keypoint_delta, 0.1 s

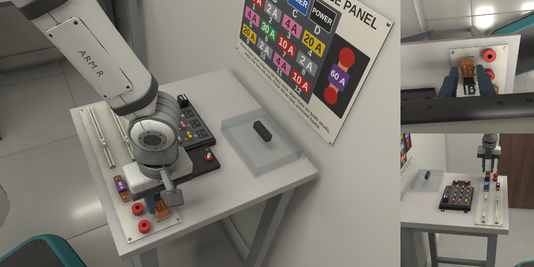R -49 578 356, 0 100 0, -90 0 -44, 30. Camera 626, 4 73 68, 100 -5 0

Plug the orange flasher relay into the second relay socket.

R500513500481500491519500509
